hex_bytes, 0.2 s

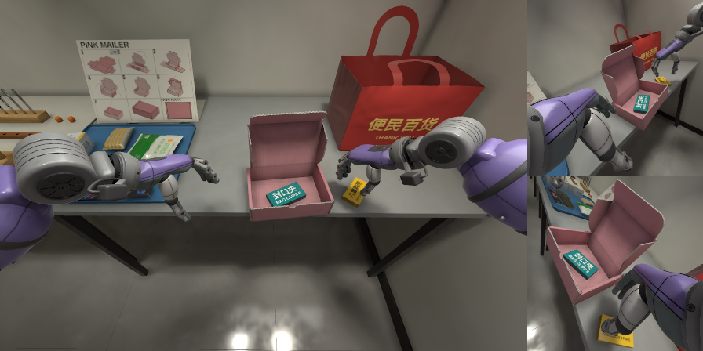R 231 410 336, 0 100 0, -60 0 80, 52, tips 15 13 125, 21 81 126, 4 78 125, -13 82 122. L -135 353 252, 35 94 -6, -40 9 -91, 85, tips 15 3 124, 21 -97 126, 4 -97 125, -13 -97 122. Base. Head 0 49. Camera 1264, 0 75 66, 100 0 0

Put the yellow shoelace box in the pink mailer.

72A7ED8808048067384068007DB7FA8008277FA80084D8018008218018008008008008008001CF800800800800800800800800800800800800800800800800800
